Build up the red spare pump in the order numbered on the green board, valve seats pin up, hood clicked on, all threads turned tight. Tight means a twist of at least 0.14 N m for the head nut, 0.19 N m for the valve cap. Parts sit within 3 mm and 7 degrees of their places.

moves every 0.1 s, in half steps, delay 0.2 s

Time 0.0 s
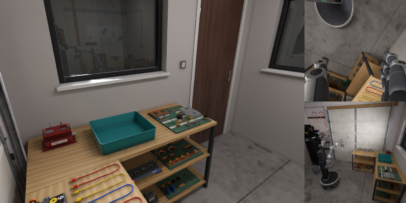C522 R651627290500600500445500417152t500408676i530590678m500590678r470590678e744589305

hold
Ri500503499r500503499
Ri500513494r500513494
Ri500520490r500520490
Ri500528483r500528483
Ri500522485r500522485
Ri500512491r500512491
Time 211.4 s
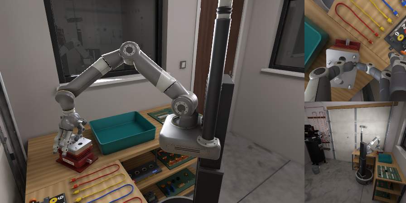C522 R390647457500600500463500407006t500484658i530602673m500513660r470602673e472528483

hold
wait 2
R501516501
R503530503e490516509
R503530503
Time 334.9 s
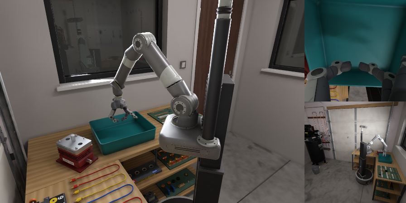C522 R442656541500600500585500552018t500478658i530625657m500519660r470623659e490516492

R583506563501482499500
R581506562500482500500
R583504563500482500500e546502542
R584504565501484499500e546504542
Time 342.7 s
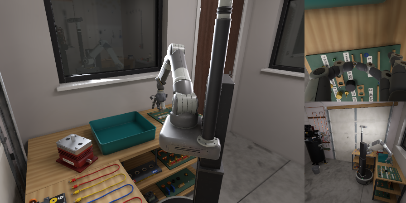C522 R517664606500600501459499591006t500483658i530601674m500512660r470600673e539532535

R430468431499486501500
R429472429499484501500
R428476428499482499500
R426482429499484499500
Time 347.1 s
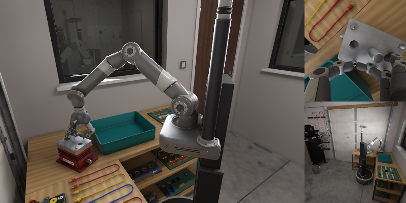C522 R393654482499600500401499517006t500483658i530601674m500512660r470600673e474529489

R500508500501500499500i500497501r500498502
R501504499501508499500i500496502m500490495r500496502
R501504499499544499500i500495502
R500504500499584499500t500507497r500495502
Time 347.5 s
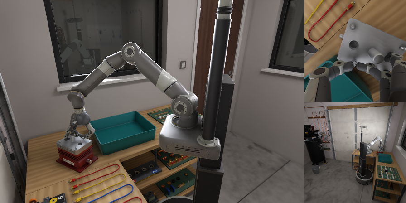C522 R392655482499600500402499518005t500483658i530600674m500512660r470600674e474530489

R500502500500604497500
R503502503499608496500
R501502501497610497500e493496474
R503504500499610499500
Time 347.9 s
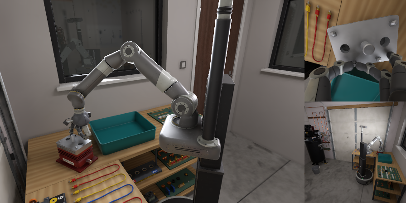C522 R392655482499600501431499572005t500483659i530598674m500512660r470595676e473528484

R503502500499608499500
R503502500500608497500
R501502499500608497500
R501502499500602500500t500505497i500499501m500492496e493498468
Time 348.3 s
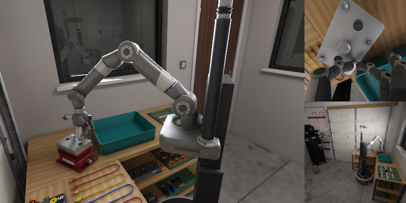C522 R393655482499600500509500600005t500484659i530596675m500512660r470595676e472526477

R501502499500566500500t500502499i500499500m500497499
Rt500499500i500501500m500501500
Rt500498500i500501500m500502500
Rt500496500m500504500
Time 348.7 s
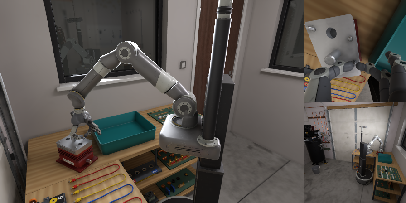C522 R393656482500600500564500577005t500484659i530595676m500512661r470595676e470526471

Rt500496500
Ri500499500
Rt500498500
R500500500500496500500
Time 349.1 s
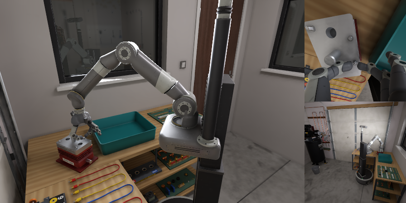C522 R393656482500600500564500577013t500480658i530596676m500516661r470595676e470526470

R500500500500458500500
R500500500500416500500t500501500i500511494m500501500r500511494
R499500501500396500500i500519489r500520489
R499500501500392500500i500520488r500520488e508504539
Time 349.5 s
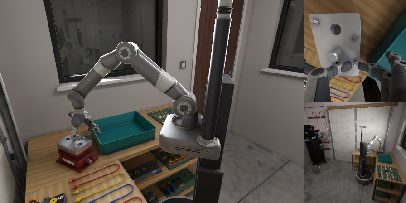C522 R393656482500600500544500590014t500479658i530596676m500516661r470595676e470526472

R500500500500394500500i500517488r500515490
R500500500500394500500i500512491r500511491
R499500499499392501500m500500499r500509493
R499500499499392501500t500504499i500505496m500496499
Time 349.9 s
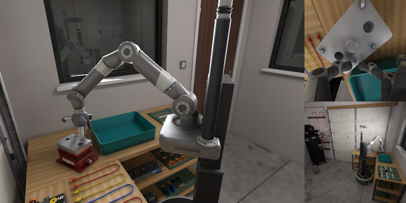C522 R393656482500600500464500593013t500480658i530618662m500517661r470617663e471527479

R500500500500394500500t500505500m500494500e506512537
R500500500500400500500t500505500m500495500
R500500500500436500500t500499500m500495500
R500500500500482500500t500500499m500498499
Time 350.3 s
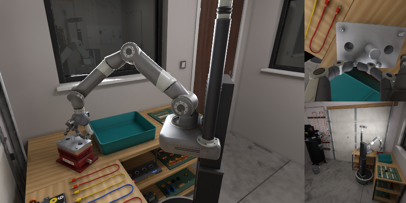C522 R392656482500600500407500536007t500483658i530624657m500513660r470625657e473529487

R500500500499540499500t500502498i500497503m500496497r500496503
R501500501499586499500i500493506m500496497r500493506
R501500501500604500500t500504498m500494497r500493506
R501500501500608500500i500492506r500492506
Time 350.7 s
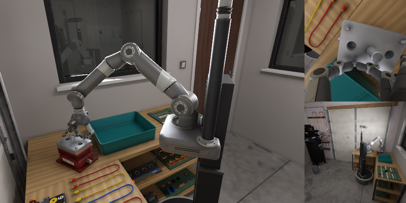C522 R392656482500600499408500539006t500483658i530623658m500512660r470622659e473530488

R503500500500608500500t500505498i500492506m500493497r500492506e495492470
R501500499501608499500i500492506m500492496r500492506
R501500499501608499500t500506497i500492505m500491495r500492505
R501500499500606500500i500492505m500490495r500492505
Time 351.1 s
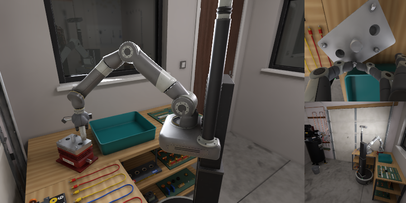C522 R393656482500600500467500595005t500483658i530614666m500512660r470613666e472528481

R501500499501606501500i500492505r500493504
R501500499501602499500t500505497m500491495r500495503e495496470
R500500500500564500500t500502499i500501500m500497498r500501500
R500500500500514500500t500499500i500505497m500501500r500504498
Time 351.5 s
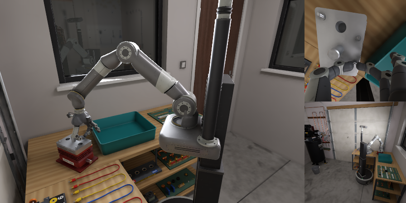C522 R393656482500600500548500588005t500484658i530604672m500512660r470604672e471526473

R500500500500458500500t500498500m500502500
R499500499500414500500t500496500m500504500
R499500501500396500500t500497500i500501499
R499500501500392500500i500501499m500503500r500501499
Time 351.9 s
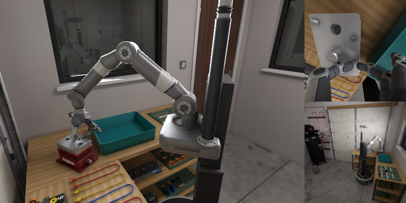C522 R393656482500600500544500590008t500483658i530608670m500514660r470607671e470526472

R500500500500392500500i500508494r500509493
R500500500500394500500i500512491r500512491e508508539
R500500500500394500500i500513491r500513490
R499500501500394500500t500504500i500510492m500496500r500511491
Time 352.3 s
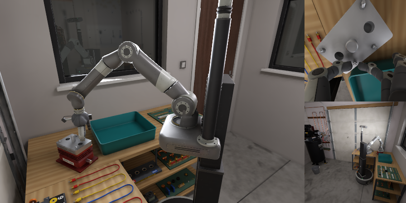C522 R393656482500600500463500593013t500480658i530612667m500517660r470611667e471527479

R499500499500394500500t500505500i500506495m500495500
R500500497499398499500t500505500m500495500r500504497
R500500500499434499500t500499500m500494500
Rt500500499m500499499
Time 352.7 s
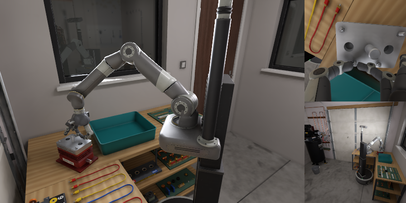C522 R392656481500600500407500536007t500483658i530624658m500514660r470624657e473529486

R500500500500498500500t500502498i500498502m500496497r500498502
Ri500494505m500496497r500495504
R501500501500506500500t500504498i500493506m500494497r500494505
R501500501500542500500i500492506r500494505
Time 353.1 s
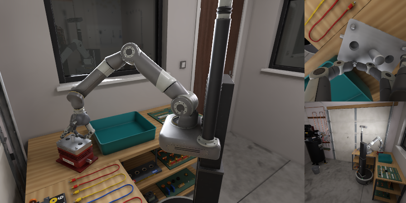C522 R392656482500600500401500516006t500483658i530624658m500512660r470624657e473530489

R501500501500582500500t500504498i500492506m500493497r500492506e498492483
R501500501500600500500t500505498i500492506m500492496r500492506
R501500501500606500500t500506497i500492505m500491495r500492506
R503500500500608500500i500492505m500490495r500492505
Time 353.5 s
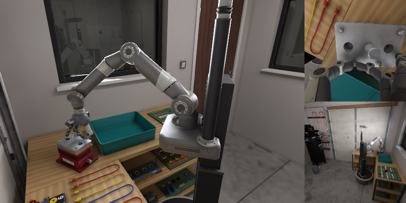C522 R392656482500600500417500556005t500483658i530614665m500512660r470616664e473529487

R503500500501606501500i500492505r500492505
R501500499501606499500i500492505r500493504
R501500499501608499500i500492504r500493504e495498470
R501500499500608500500r500494503
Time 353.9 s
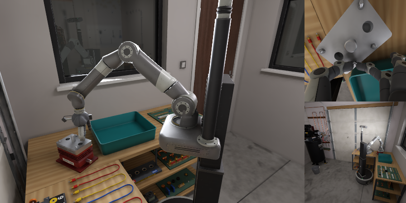C522 R393656482500600500485500599005t500483658i530605672m500512660r470606671e472527479

R501500499500604500500m500491495
R501500499500568500500t500502499i500502499m500496498r500501500
R500500500500520500500t500499500i500504499m500501500r500504498
R500500500500464500500t500498500i500503499m500502500
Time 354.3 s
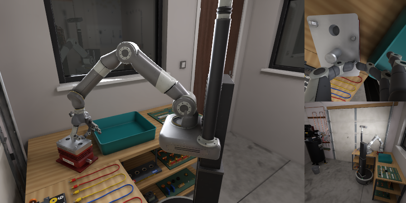C522 R393656482500600500560500580005t500484658i530598675m500512660r470600674e470526472

R499500499500416500500t500496500m500504500
R499500501501396501500t500497500
R499500501500392500500i500504497m500503500r500504498
R500500500500392500500i500512493r500510493
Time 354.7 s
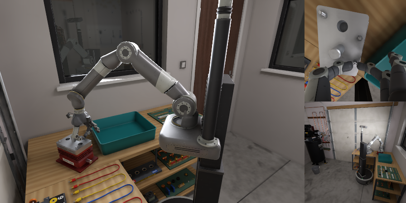C522 R393656482500600500526500596010t500481658i530601674m500515660r470604672e471526474

R500500500500394500500i500516490r500514490e506508540
R500500500500394500500i500515489r500514490
R500500500500394500500t500503500i500513489m500497500r500513490
R499500499499394499500t500506500i500508493m500494500
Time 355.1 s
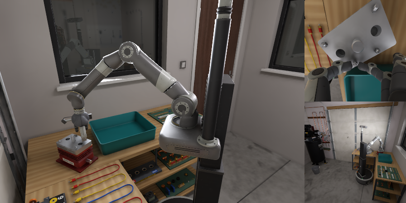C522 R393656482500600500438500578013t500480658i530617664m500517661r470617663e472528483

R499500499499398499500r500503497
R500500500500432500500t500505500m500494500
Rt500500499m500498499
R499502501500532500500t500502497i500500499m500495496r500500499
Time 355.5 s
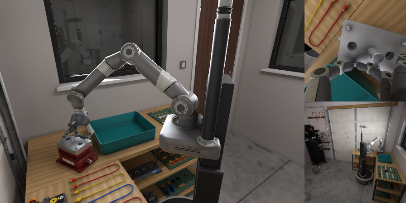C522 R393656482500600500403500522006t500484659i530622660m500513661r470623659e473530488

R500502503500578500500t500503497i500497503m500494496r500497502
R501500501500600500500i500495504m500494496r500496503e497492479
R501500501500606500500t500505497i500495504m500493496r500497503
R503500500500608500500t500506497i500495504m500492496r500498501
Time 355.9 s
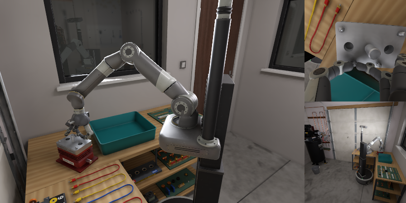C522 R392656482500600500416500554005t500483658i530619662m500512660r470616664e473529486

R503500500500608500500i500493505m500491496r500498501
R501500499500608500500m500490495r500496503
R501500499500608500500i500496503r500492505
R501500499500606500500t500506496i500495503
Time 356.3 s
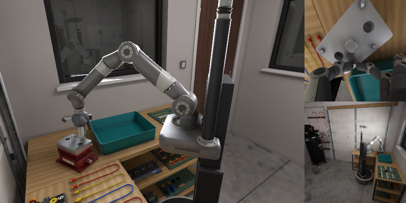C522 R393656482500600500484500599005t500483658i530612667m500512660r470612667e472527480

R501500499501604499500t500506497i500495503m500491496r500497502e496498469
R501500499501572499500t500503498i500499501m500496498r500503498
Rt500499500i500504498m500501500r500505497
R500500500500470500500t500498500m500502500
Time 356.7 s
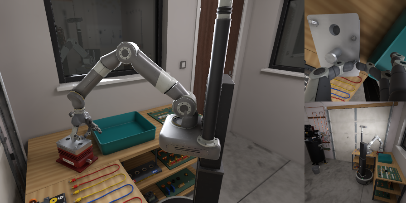C522 R393656482500600500559500581005t500483658i530606671m500512660r470606671e470526472

R499500499500420500500t500496500m500503500
R499500501500396500500t500497500i500501499m500503500
R499500501500392500500
R500500500499394501500i500505496m500502500r500504498
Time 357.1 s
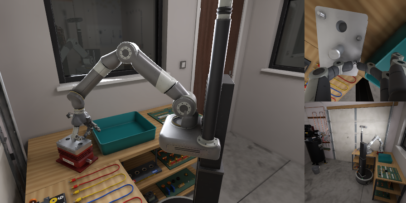C522 R393656482500600500528500596010t500481658i530609670m500514660r470610669e471527473

R500500500499394501500r500509493e507506542
R500500500500394500500i500513490r500509493
R499500501500394500500t500503500i500517486m500498500r500511491
R499500499500394500500t500506500m500495500
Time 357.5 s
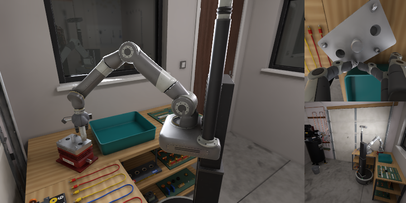C522 R393656482500600500448500585013t500480658i530608670m500517660r470615666e472528481

R500500500500396500500m500495500
R500500500500426500500t500501500m500494500
Rt500500499m500499499
R500500500500528500500t500502498i500505496m500496497r500500499e499500499
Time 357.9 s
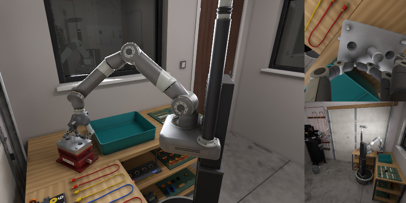C522 R393656482500600500403500523006t500484659i530618662m500513661r470623659e473530488

R501502501499576499500t500503498i500502498m500496497r500497502
R501500501500600500500t500504498i500499500m500495497r500496504
R500500500500606500500t500504498i500496503m500494497r500497503
R501500499500606500500t500505498i500497502m500493497r500497502
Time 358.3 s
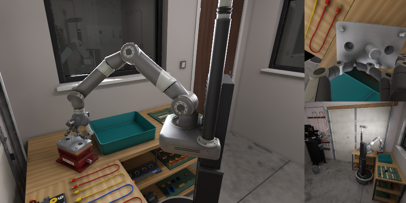C522 R393656482500600500421500561006t500483658i530618663m500512660r470617663e472529486

R500500500500606500500t500505497i500499501m500492496r500496503
R501500499500608500500t500506497i500499500m500491496r500496503e495494470
R501500499500608500500i500499500m500491495r500498501
R500500500501606499500
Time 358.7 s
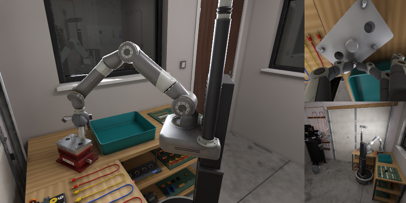C522 R393656482500600500482500598005t500483658i530611668m500512660r470612668e472527480

R500500500501606499500t500506496i500492505m500490495r500499501
R500500500500578500500
R500500500500532500500i500492505
hold
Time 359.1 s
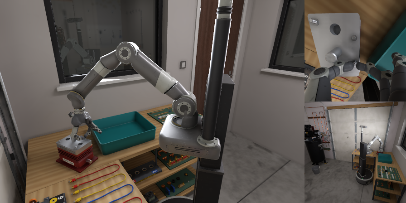C522 R393656482500600500558500581005t500484658i530607670m500512660r470607671e470526472

hold
Rt500505497m500493496
R500500500500490500500t500501499i500501500m500498499
R500500500500452500500t500499500i500501499m500501500
R499500499500412500500t500497500m500502500e505502536
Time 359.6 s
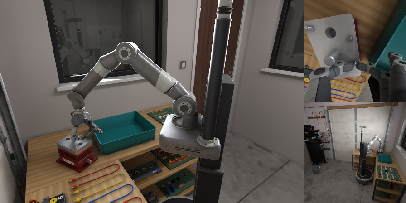C522 R393656482500600500564500577005t500484658i530601674m500512660r470609670e470526470

R499500501500394500500t500496500m500504500
R499500501500392500500t500497500
R500502500500394500500i500509495r500506496
R500500500499394501500i500515490r500508494
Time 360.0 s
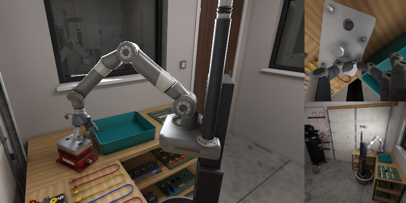C522 R393656482500600500512500599009t500482658i530602673m500515660r470609670e471527476

R500500500499394501500i500516489r500508494
R500500500500394500500t500505500i500515488m500495500r500512490e506512537
R499500499500394500500t500506500
R499500499499402499500m500495500
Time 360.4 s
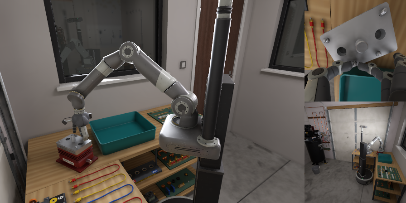C522 R393656482499600500435499576013t500480658i530615665m500517660r470615665e472528484

R500500500500440500500t500500499m500499499
R499500501500488500500t500502498i500499501m500496497r500499500
R500500503500542500500t500504497i500493506m500492496r500495504
R501500501500586500500t500506496m500491495r500493506
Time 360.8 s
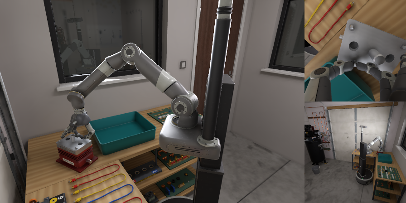C522 R393656481500600500402500518006t500483659i530624657m500513661r470624657e473530490

R501500501500604500500i500492506r500492506
R500500500500606500500t500507496i500492506m500490495r500492506e495492473
R500500500500606500500i500492506r500492506
R500500500500608500500i500492505r500492505
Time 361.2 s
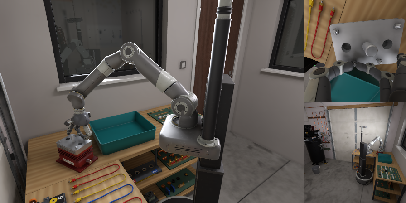C522 R393656482500600500425500566005t500483658i530617663m500512660r470618663e472529485

R501500499500608500500i500492505r500492505
R501500499500608500500i500492505m500491495r500492505
R500500500501606499500i500492505r500492505
R500500500501600499500t500505497i500494503m500492496r500494503e493500468
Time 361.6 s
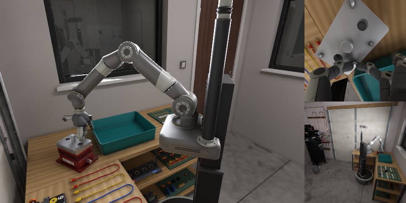C522 R393656482500600500499500600005t500483658i530608670m500512660r470608670e471527478

R499500499500562500500t500502499i500501499m500497499r500501499
R500500500500514500500t500499500i500505497m500501500r500505497
R499500501500460500500t500497500m500502500
R497500500500414500500t500496500m500504500
